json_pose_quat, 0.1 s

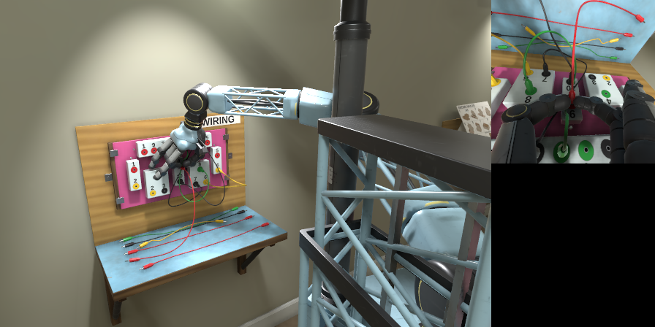R -307 842 992, -23 39 -89, -93 -36 8, 4, tips 0 -16 159, 30 101 174, 0 11 161, -30 95 176. Base. Camera -418 -308 1342, 28 91 -29, 95 -30 -1
{"arm": {"position": [-0.307, 0.842, 0.992], "rotation": [0.095, -0.797, 0.559, 0.210], "gripper": 0.004, "thumb": [0.000, -0.016, 0.159], "index": [0.030, 0.101, 0.174], "middle": [0.000, 0.011, 0.161], "ring": [-0.030, 0.095, 0.176]}, "base": [0.000, 0.000, 0.000]}

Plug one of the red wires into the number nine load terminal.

{"arm": {"position": [-0.308, 0.847, 0.993], "rotation": [0.095, -0.798, 0.557, 0.211], "gripper": 0.000, "thumb": [0.000, 0.002, 0.147], "index": [0.030, 0.107, 0.171], "middle": [0.000, -0.015, 0.143], "ring": [-0.030, 0.094, 0.176]}}
